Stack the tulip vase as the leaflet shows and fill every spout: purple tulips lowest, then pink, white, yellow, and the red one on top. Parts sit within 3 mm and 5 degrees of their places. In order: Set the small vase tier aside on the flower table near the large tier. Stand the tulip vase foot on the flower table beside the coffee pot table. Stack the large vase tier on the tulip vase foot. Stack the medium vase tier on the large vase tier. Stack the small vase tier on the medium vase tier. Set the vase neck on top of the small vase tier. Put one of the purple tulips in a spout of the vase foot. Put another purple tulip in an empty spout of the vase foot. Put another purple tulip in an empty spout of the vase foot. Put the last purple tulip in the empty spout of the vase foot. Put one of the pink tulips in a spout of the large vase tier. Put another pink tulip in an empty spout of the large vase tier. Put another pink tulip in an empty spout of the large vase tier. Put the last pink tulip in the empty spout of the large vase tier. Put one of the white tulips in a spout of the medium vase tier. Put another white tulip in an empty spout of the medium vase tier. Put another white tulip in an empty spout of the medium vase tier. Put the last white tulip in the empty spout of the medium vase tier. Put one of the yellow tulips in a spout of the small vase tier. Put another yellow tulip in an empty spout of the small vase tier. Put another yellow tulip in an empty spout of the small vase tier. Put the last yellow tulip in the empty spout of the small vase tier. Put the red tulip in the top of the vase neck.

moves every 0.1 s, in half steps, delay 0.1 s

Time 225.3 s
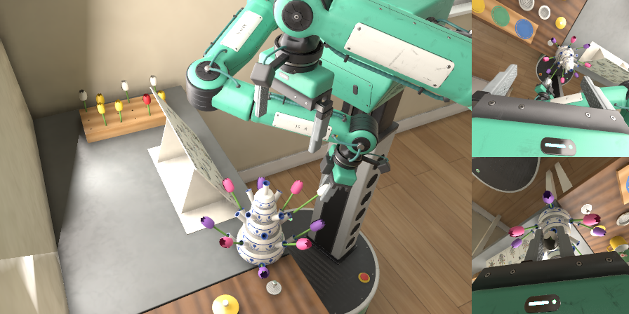C543 R560709431475597501498500400024e486642460 L523616384500600500432500574110e609583359

R485520505
R485520503
R485520503
R485520505
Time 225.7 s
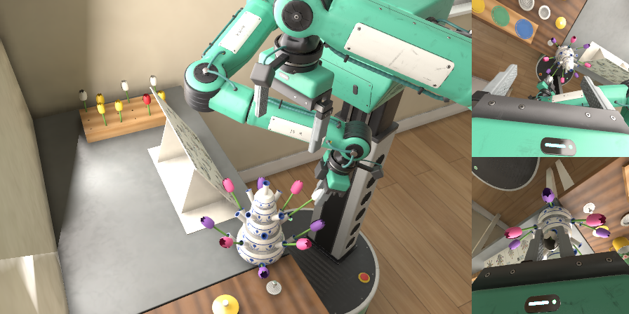C543 R557714431475597502498501400024e485644461 L523616384500600500432500574110e609583359

R485518505
R485518503
R485516503
R491510504
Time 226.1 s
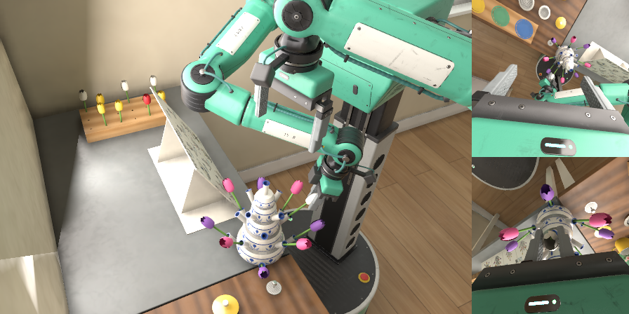C543 R554718431475597502498501400024e483645463 L523616384500600500432500574110e609583359

hold
hold
hold
R498500501500500500518
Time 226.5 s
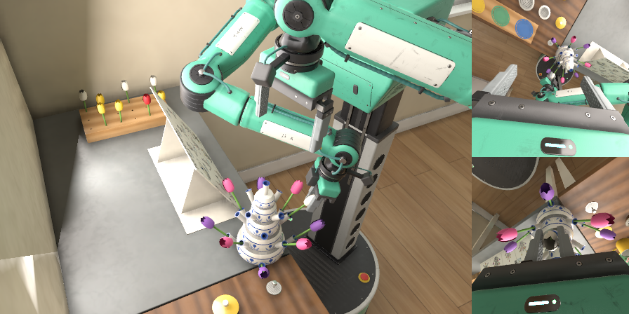C543 R553719432475597502498501400024e482646464 L523616384500600500432500574110e609583359

hold
hold
hold
R501496502
